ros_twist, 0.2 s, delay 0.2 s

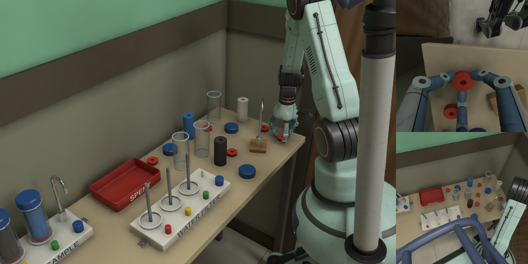R 141 -349 836, -1 0 -100, 72 69 -1, 34, tips 0 -23 146, 23 13 146, -22 13 146. Base. Camera 66 868 1619, 27 -80 -54, -95 -31 -2

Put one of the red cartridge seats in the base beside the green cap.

twist: {linear: {x: 0.001, y: 0.000, z: 0.223}, angular: {x: 0.00, y: 0.00, z: 0.00}}
gripper: {position: 0.019}
thumb: {thumb_x: 0.000, thumb_y: 0.000, thumb_z: 0.000}
index: {index_x: 0.000, index_y: 0.000, index_z: 0.000}
middle: {middle_x: 0.000, middle_y: 0.000, middle_z: 0.000}
cmd_vel: {linear: {x: 0.000, y: 0.000}, angular: {z: 0.00}}
